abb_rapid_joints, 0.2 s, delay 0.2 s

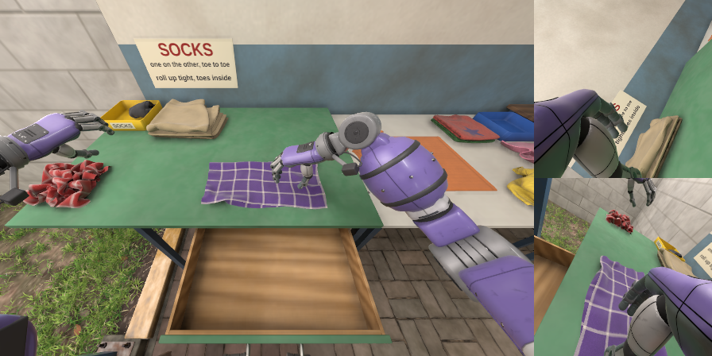R joints 69 32 -35 103 73 -78 -29, 505 -63 903, 3 10 -99, 30 95 11, 52, tips 15 13 124, 21 80 125, 4 80 125, -13 81 122. L joints -25 86 41 98 -9 15 68, 554 435 1005, 70 -2 -71, -58 56 -59, 52, tips 15 -14 125, 21 -80 125, 4 -80 126, -13 -81 121. Torso joints 407. Base. Head 0 48. Camera 173 0 1286, 67 0 -74, 0 -100 0
T_ROB_R: MoveAbsJ [68.6,32.3,-35.1,102.7,72.9,-77.8,-28.7], vmax, fine, tool0;
T_ROB_R: g_MoveTo 51.9;
T_ROB_R: Set_thumb [15.2,13.3,124.4];
T_ROB_R: Set_index [21.0,80.0,125.4];
T_ROB_R: Set_middle [4.0,80.4,125.4];
T_ROB_R: Set_ring [-12.6,80.7,121.6];
T_ROB_L: MoveAbsJ [-24.7,85.6,40.8,98.0,-9.1,15.4,68.2], vmax, fine, tool0;
T_ROB_L: g_MoveTo 51.5;
T_ROB_L: Set_thumb [14.7,-13.6,124.5];
T_ROB_L: Set_index [21.2,-80.4,125.4];
T_ROB_L: Set_middle [3.8,-79.9,125.6];
T_ROB_L: Set_ring [-12.7,-80.9,121.5];
Set_torso [407.1];
Set_base [0.0,0.0,0.0];
Set_head [0.0,48.0];

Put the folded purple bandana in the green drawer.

T_ROB_R: MoveAbsJ [68.7,32.3,-35.1,102.7,72.9,-77.9,-28.7], vmax, fine, tool0;
T_ROB_R: g_MoveTo 51.8;
T_ROB_R: Set_thumb [15.5,13.3,124.3];
T_ROB_R: Set_index [20.9,79.7,125.4];
T_ROB_R: Set_middle [4.1,79.9,125.4];
T_ROB_R: Set_ring [-12.6,80.3,121.6];
T_ROB_L: MoveAbsJ [-2.0,70.8,22.6,105.2,-3.5,5.6,51.8], vmax, fine, tool0;
T_ROB_L: g_MoveTo 51.8;
T_ROB_L: Set_thumb [14.8,-13.4,124.5];
T_ROB_L: Set_index [21.2,-80.6,125.4];
T_ROB_L: Set_middle [3.8,-79.2,125.6];
T_ROB_L: Set_ring [-12.7,-81.3,121.5];
Set_head [0.0,47.8];
